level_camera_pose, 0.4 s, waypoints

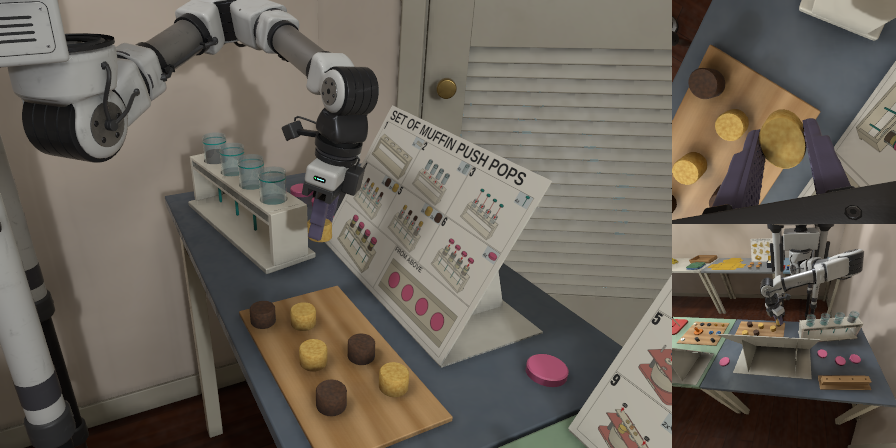R -24 406 800, -19 98 7, 35 0 94, 32. Base. Camera 550, 0 45 89, 100 0 0
R494602450481598507535500594032 B500500500

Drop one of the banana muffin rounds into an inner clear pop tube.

R477584477482598511555501584030
